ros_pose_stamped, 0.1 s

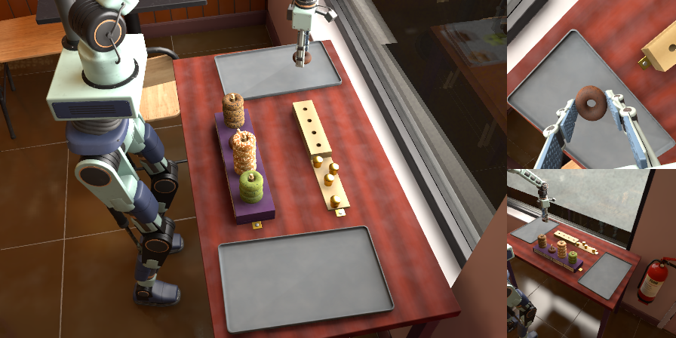R 569 213 95, 0 0 -100, -29 -96 0, 51. Base. Camera 383 -1104 1113, 1 64 -76, 100 -3 -1
pose: {position: {x: 0.5686, y: 0.2131, z: 0.0951}, orientation: {x: -0.989, y: 0.146, z: -0.001, w: 0.002}}
gripper: {position: 0.0509}
base: {forward: 0.0000, left: 0.0000, turn_left: 0.000}

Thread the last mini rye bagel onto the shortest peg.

pose: {position: {x: 0.5400, y: 0.1670, z: 0.1111}, orientation: {x: -0.985, y: 0.172, z: 0.003, w: -0.003}}
gripper: {position: 0.0501}
base: {forward: 0.0000, left: -0.0002, turn_left: 0.000}
